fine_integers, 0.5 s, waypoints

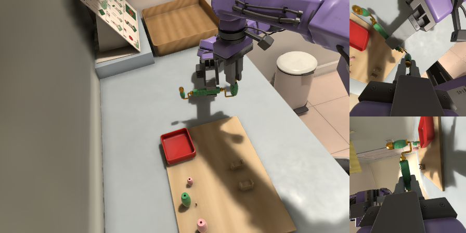R 540 52 109, -8 100 -2, 0 -2 -100, 19. L 475 50 150, 0 1 -100, -70 -71 0, 14. Base. Camera 476 623 604, 23 -67 -71, -97 -15 -18
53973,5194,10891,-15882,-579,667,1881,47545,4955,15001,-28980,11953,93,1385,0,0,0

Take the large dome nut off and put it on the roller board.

53964,5122,10922,-15861,-601,685,0,47568,8624,15981,-28802,12353,106,0,18,0,-3
